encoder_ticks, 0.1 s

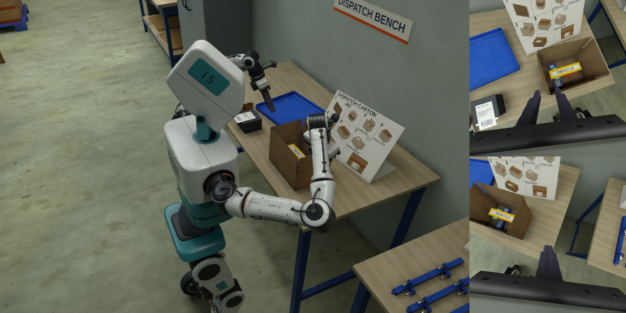R joints 108 54 -73 111 99 -98 49, 459 -206 1177, 35 15 -93, 21 -97 -8, 0. L joints 124 62 -97 106 107 -87 37, 475 262 1162, 32 -18 -93, -18 -98 13, 38. Torso joints 389. Base. Camera -224 -1026 2074, 28 72 -64, 92 -39 -3
3281,2658,1223,3312,3177,936,2607,0,3464,2749,944,3258,3260,1058,2475,38,389,0,0,2048

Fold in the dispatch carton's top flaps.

3236,2582,1203,3242,3158,984,2650,1,3376,2717,920,3106,3295,1107,2421,9,389,0,0,2048
